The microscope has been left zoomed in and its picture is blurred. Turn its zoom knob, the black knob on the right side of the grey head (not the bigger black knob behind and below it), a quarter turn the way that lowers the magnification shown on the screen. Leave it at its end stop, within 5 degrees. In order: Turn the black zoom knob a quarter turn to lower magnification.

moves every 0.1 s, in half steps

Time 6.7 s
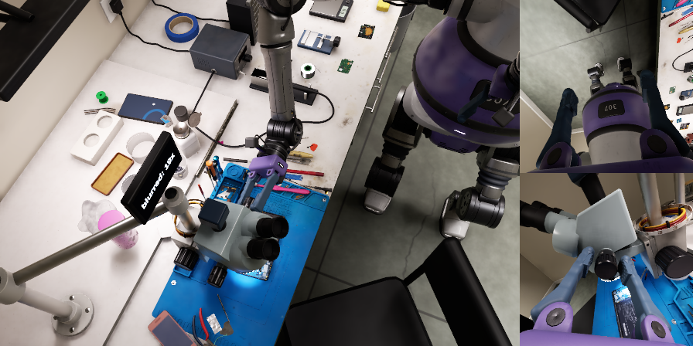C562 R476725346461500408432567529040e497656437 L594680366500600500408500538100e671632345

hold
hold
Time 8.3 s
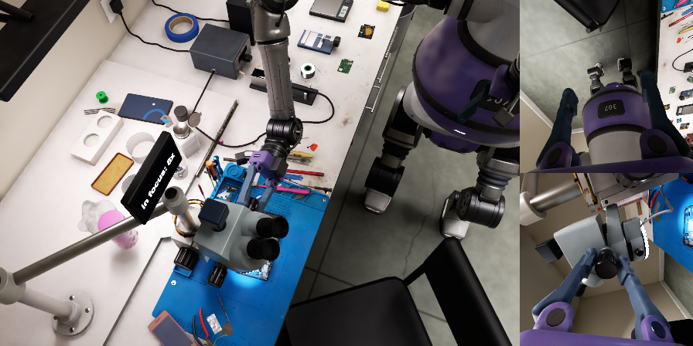C562 R476725346462500408555581478031e494660443 L594680366500600500408500538100e671632345

R499500502487500472500
R499500502492500483500e500500500
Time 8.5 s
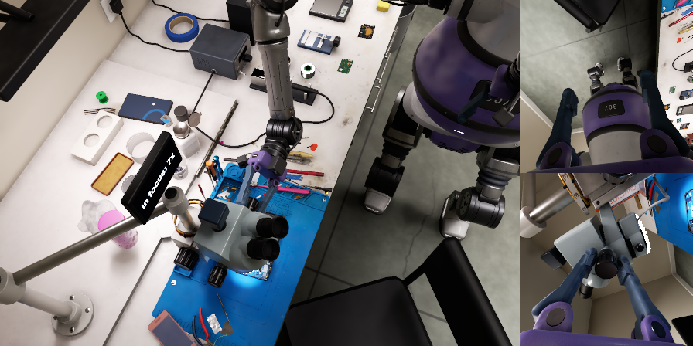C562 R476725346462500408563573474031e494660443 L594680366500600500408500538100e671632345

hold
hold
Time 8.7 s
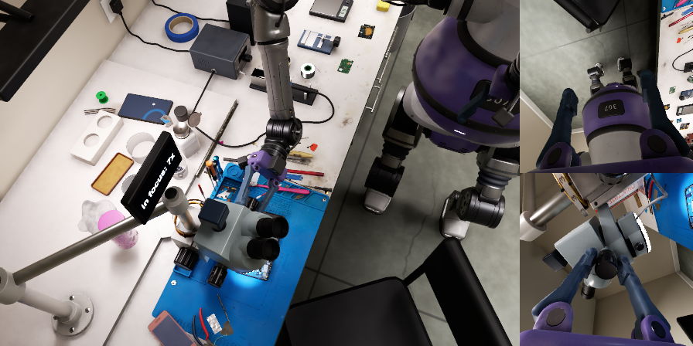C562 R476725346462500408565571473031e494660443 L594680366500600500408500538100e671633345

hold
R500498500499502497510
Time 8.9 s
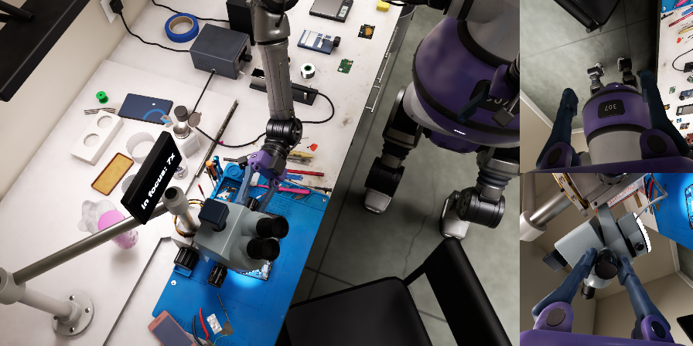C562 R476725346462500408565571473031e495660443 L594680366500600500408500538100e671632345

R500498500499502497509
R500498500500500500500
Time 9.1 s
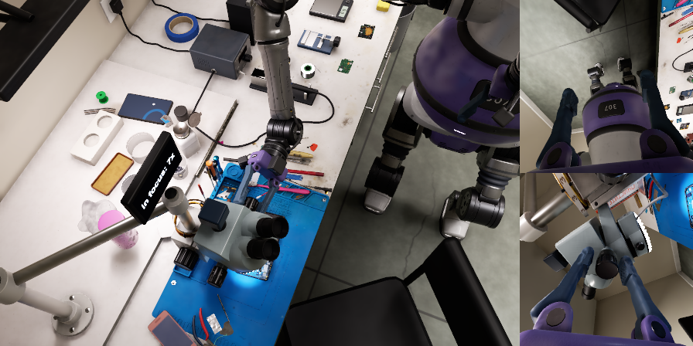C562 R476725346461500408565570472040e495660443 L594680366500600500408500538100e671632345

hold
R503500504500500500540
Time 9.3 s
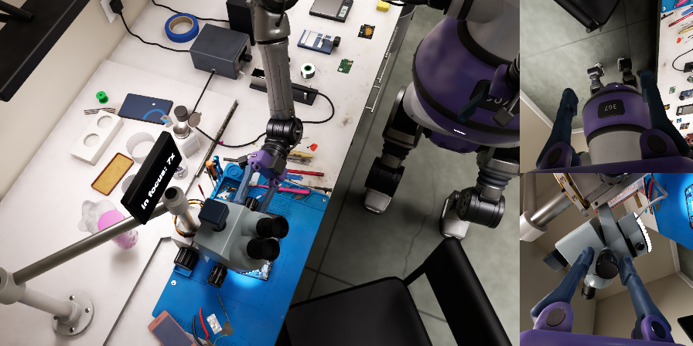C562 R476725346461500408565571473040e495659443 L594680366500600500408500538100e671632345

R509500519
R516500541
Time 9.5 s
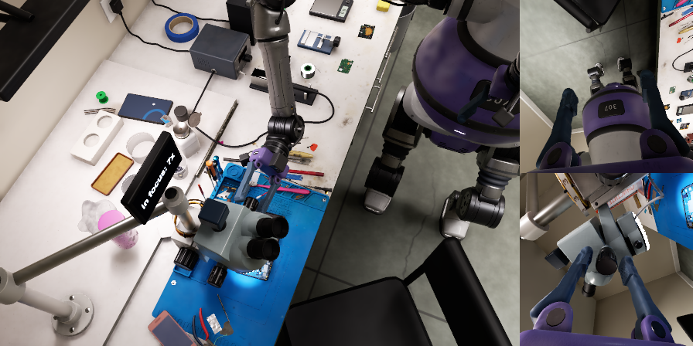C562 R477725349461501408565571473054e494659444 L594680366500600500408500539100e671632345

R524500562
R531500576
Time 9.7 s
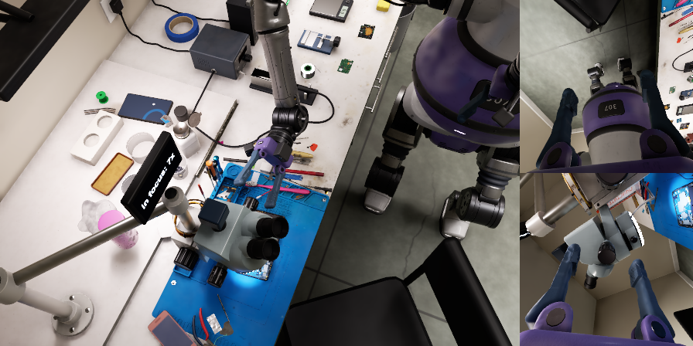C562 R480725356461501408565571473080e493659450 L594680366500600500408500538100e671633345

R535500580
R534500578
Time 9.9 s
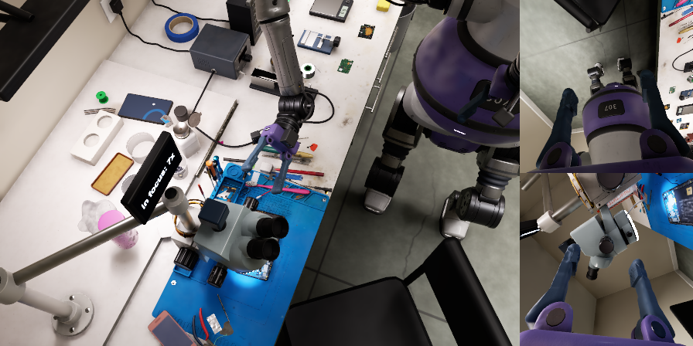C562 R484725365461501408565571473080e492659458 L594680366500600500408500538100e671633345

R528500564
R519500544e501502536
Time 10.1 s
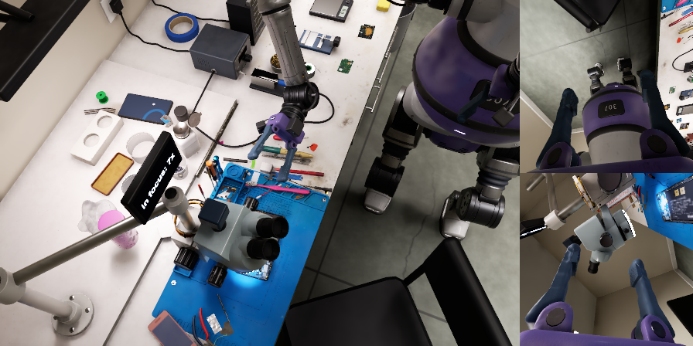C562 R487725372461501408565571473080e492660466 L594680366500600500408500538100e671633345

R508500521e500496518
R502500505e500500504
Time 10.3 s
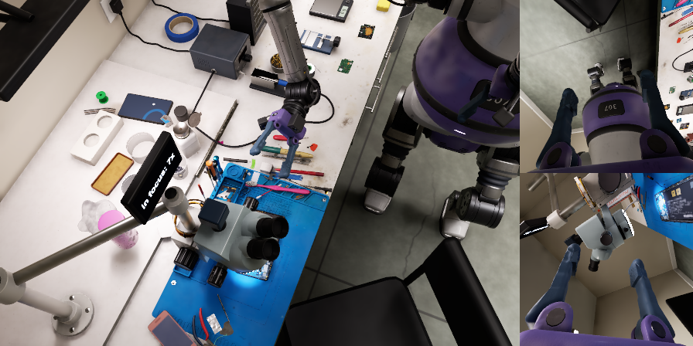C562 R487725373461501408565571473080e492660468 L594680366500600500408500538100e671632345

hold
hold
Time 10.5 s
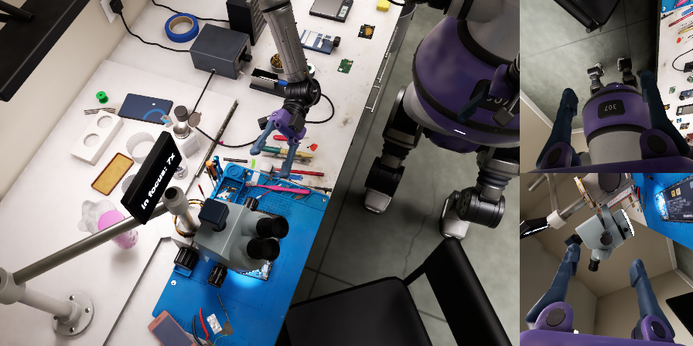C562 R487725373461500408565571473080e492660468 L594680366500600500408500539100e671632345

hold
hold
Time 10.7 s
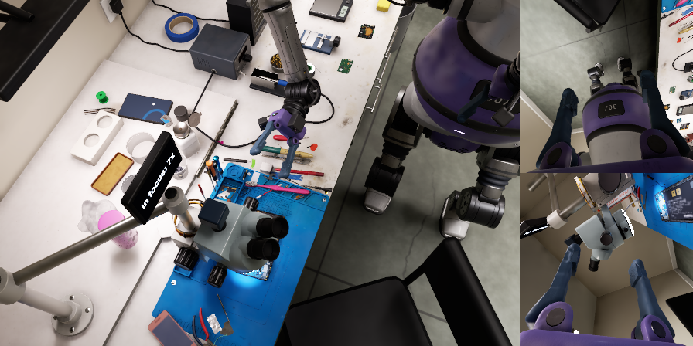C562 R487725373461500408565571473080e492660468 L594680366500600500408500539100e671632345

hold
hold
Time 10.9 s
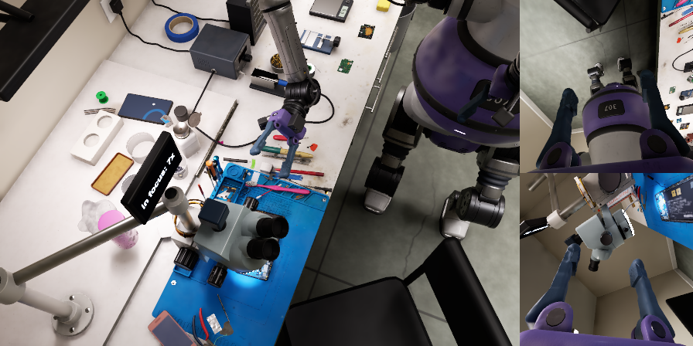C562 R487725373461500408565571473080e492660468 L594680366500600500408500539100e671632345

hold
hold
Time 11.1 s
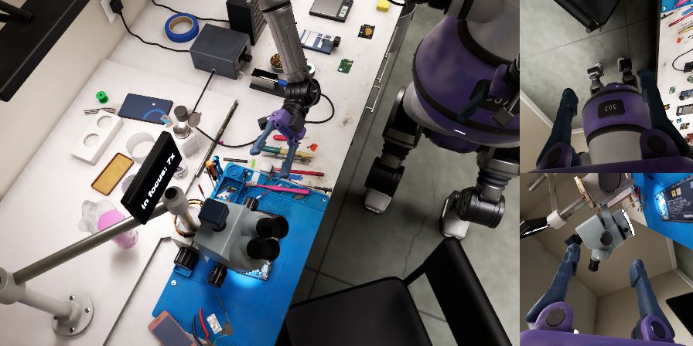C562 R487725373461500408565571473080e492660468 L594680366500600500408500539100e671632345

done
